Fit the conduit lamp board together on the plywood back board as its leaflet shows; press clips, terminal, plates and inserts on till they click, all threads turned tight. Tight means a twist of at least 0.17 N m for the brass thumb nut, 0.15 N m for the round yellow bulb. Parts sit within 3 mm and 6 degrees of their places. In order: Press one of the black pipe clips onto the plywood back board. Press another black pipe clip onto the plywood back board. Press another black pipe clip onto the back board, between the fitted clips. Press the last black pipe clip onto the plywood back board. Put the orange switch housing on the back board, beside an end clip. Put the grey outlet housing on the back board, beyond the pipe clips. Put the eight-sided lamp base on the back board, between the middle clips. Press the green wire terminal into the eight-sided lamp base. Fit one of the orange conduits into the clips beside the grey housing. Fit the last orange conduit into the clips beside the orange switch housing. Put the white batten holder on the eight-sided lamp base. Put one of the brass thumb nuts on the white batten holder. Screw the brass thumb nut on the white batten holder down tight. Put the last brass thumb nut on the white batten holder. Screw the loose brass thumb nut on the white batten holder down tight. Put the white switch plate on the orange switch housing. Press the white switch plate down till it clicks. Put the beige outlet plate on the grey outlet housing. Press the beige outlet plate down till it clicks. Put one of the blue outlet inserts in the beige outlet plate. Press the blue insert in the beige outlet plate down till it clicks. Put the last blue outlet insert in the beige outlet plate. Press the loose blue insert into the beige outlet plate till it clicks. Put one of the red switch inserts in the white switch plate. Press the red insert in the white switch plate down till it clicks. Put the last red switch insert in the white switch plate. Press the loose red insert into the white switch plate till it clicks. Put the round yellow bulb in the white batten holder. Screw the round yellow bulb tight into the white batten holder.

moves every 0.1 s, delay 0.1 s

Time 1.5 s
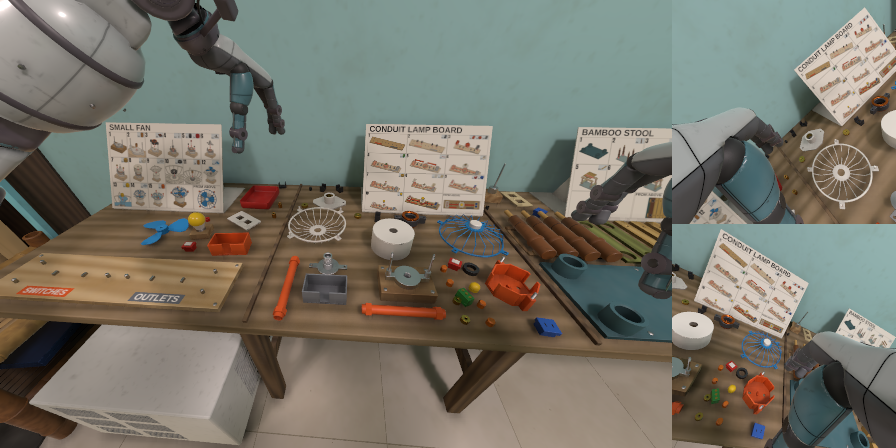C537 R592549308499600499533501594119t521486652i530630654m506630655e643473185 L460534377500600499466499406119t522514652i530370654m506370654e360539316

hold
R500498500 L500499500
R500495500e498493499 L500495500e503501502
R500490500e496486498 L500490499e505499503
R500486500e496481498 L500486499e505495503
R500483499e496478498 L499482499e505491503
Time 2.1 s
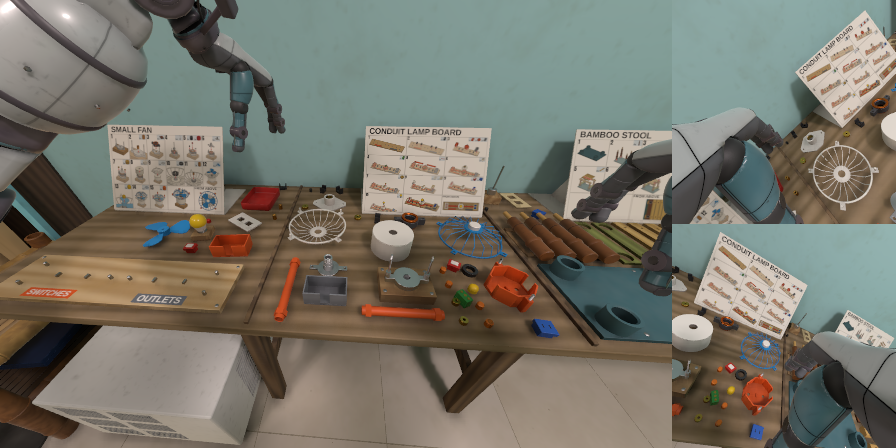C537 R592549309499600500533501594119t521486652i530630654m506630655e642472185 L460534378500600499466499406119t522514652i530370654m506370654e361542317

R500479499e495475497 L500478500e505487503
R500475499e495475497 L500475500e507486504
R499473500e495475496 L500473500e508485504
R500476501501500500500e495476497 L500477500501500500500e505485503
R500480500e496478498 L500480500e504485501
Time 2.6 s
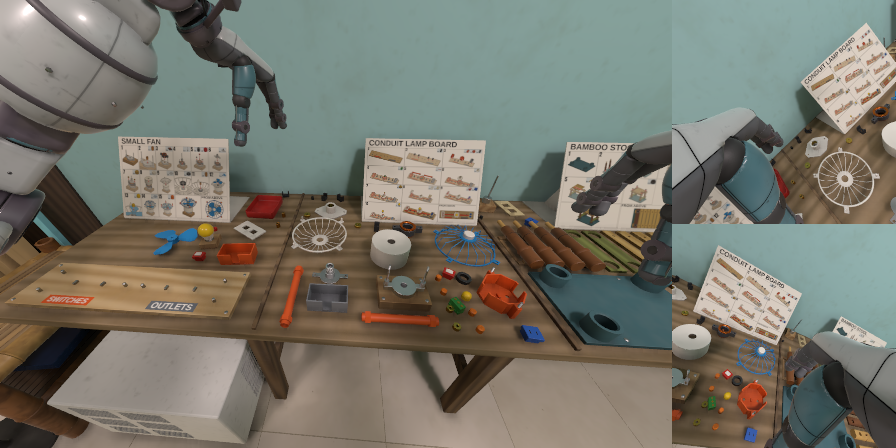C537 R593547311499600500533500594119t521486652i530630654m506630655e640470186 L461531380500600500466500406119t522514652i530370654m506370654e366546322

R500480500e497478498 L500480500e504484501
R500480500e497478499 L500480500e503483500
R500480500e497477499 L500480500e503483500
R500479500e496476499 L500478500e503482500
R500477500e496476498 L500477500e503481500
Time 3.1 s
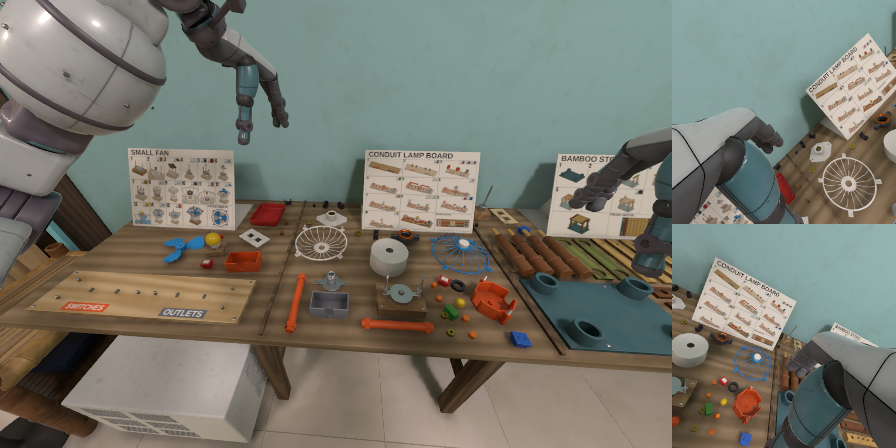C537 R594547314500600500533500594119t521486652i530630654m506630655e639468188 L462531383500600500466500406119t522514652i530370654m506370654e369548325

R500478499e497477498 L500479500e503482500
R500478499e496476498 L500478499e503481499
R500479500e496476499 L500479499e502481499
R500480500e496476499 L500480500e501481498
R500479500e496476498 L500478500e502480498
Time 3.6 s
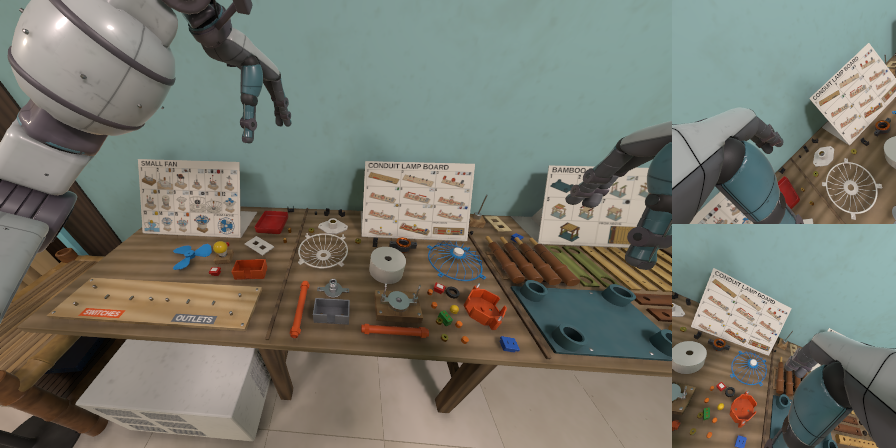C537 R595547317499600500533500594119t521486652i530630654m506630655e638468190 L463532386500600500466500406119t522514652i530370654m506370654e371550328

R500478500e496476498 L500478500e501481498
R500478499501500499500e496475498 L500478499501500500500e502481497
R500478499e495473498 L500478499e501480496
R500478500e495472499 L500478499e500478495
R500479500e494472499 L499479500e501478495
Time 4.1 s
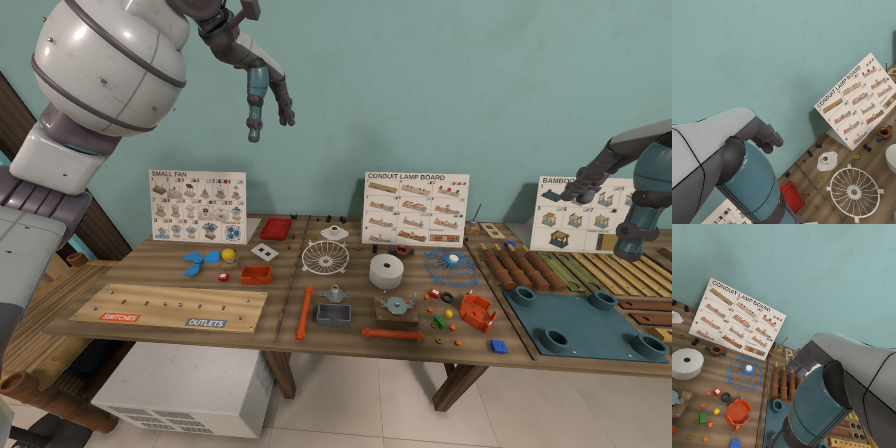C537 R597548322500600501533499594119t521486652i530630654m506630655e637466194 L465533391500600501466501406119t522514652i530370654m506370654e374552331

R500478500e494472498 L499478500e502479495
R500478500e493472498 L500478500e502479494
R500479499e493472498 L500479500e502479494
R500481499e493473499 L500482500e502480493
R500483500e492473500 L500484500e502481492
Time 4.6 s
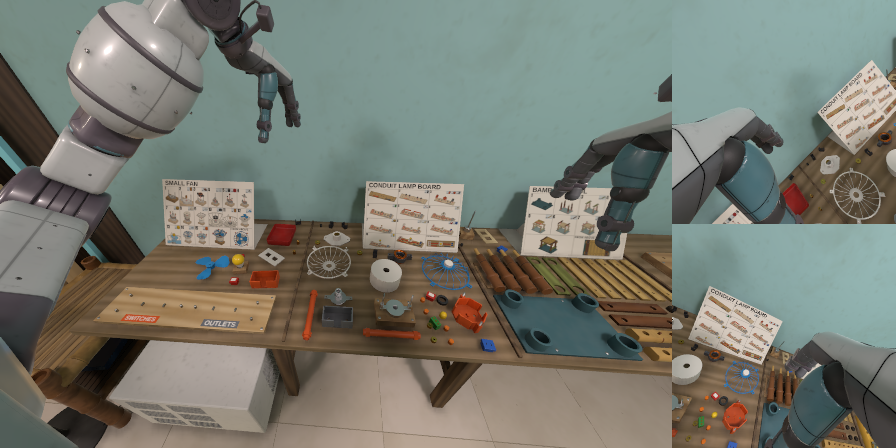C537 R600551330500600501533499594119t521486652i530630654m506630655e636465202 L467536399500600501466501406119t522514652i530370654m506370654e378554337

R500487501500500501500e491474502 L500487501e502483490
R500492501499500501500e492479503 L501493502499500500500e502487490
R501497502e495488504 L501499502e503494495
R501504502499500500500 L501505503e504503500
hold
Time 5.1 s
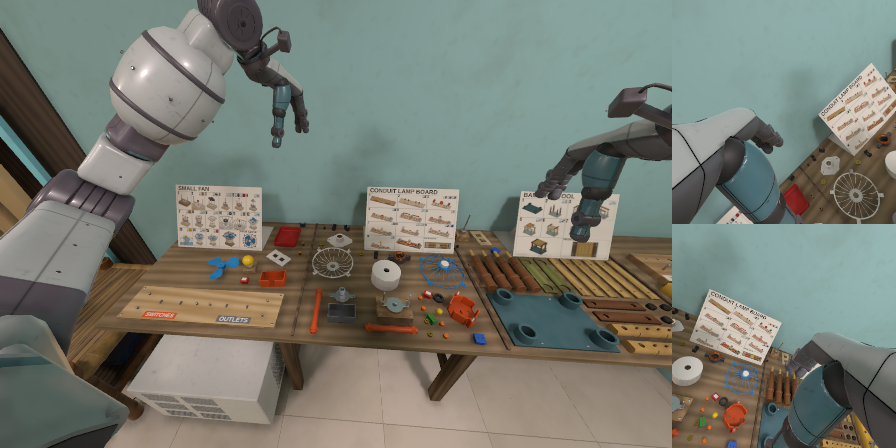C537 R603558339499600499533501594119t521486652i530630654m506630655e636465213 L471543409499600499466499406119t522514652i530370654m506370654e383559342

L500496501500500500500
hold
L500497497
hold
R501499500
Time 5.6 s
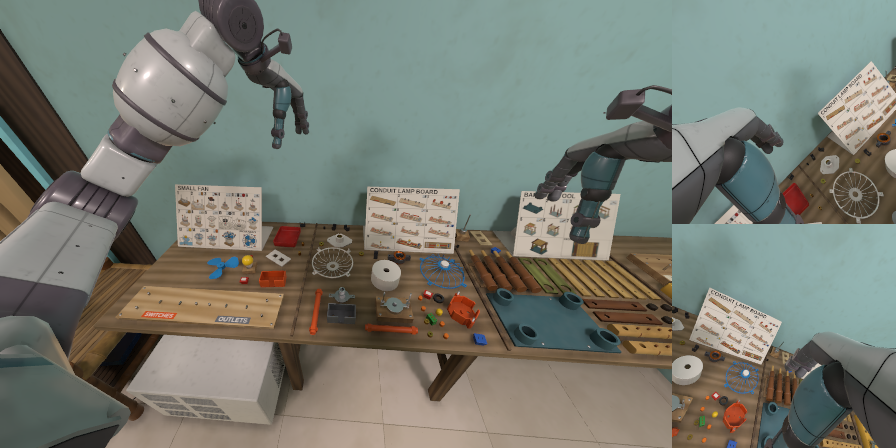C537 R603557339500600499533501594119t521486652i530630654m506630655e636465212 L471542408499600499466499406119t522514652i530370654m506370654e383559342

R503499500
R506499498501501500500
R510498496501502499500
R513498494501502499500e501500491
R516498492501502499500e501500488
